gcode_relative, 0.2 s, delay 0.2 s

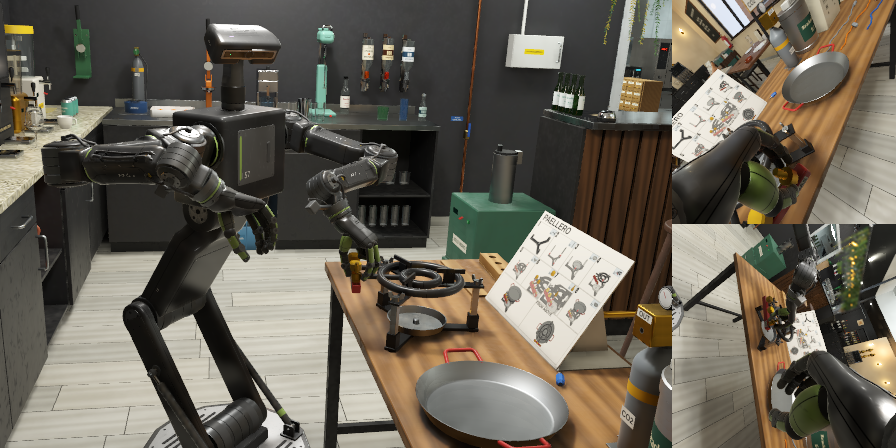R 403 -428 312, 42 2 -91, 15 98 9, 27, tips 15 26 125, 21 68 126, 4 68 125, -13 69 122, -27 70 109. L 456 -80 172, 0 -1 -100, -99 -12 0, 26, tips 15 -26 124, 24 -68 125, 7 -67 125, -10 -40 66, -21 -39 59. Base. Camera 1130 -1421 734, -46 84 -28, 87 49 5

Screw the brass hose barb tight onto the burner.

T1 G91 G1 X0.1 Y0.3 Z0.1 A0.0 B0.0 C0.0 S27.2
T2 G91 G1 X0.0 Y0.4 Z0.0 A0.0 B0.0 C0.0 S19.6
T2 M100 (thumb) -0.2 4.3 0.1
T2 M100 (index) 0.0 2.3 0.0
T2 M100 (middle) 0.0 2.7 0.0
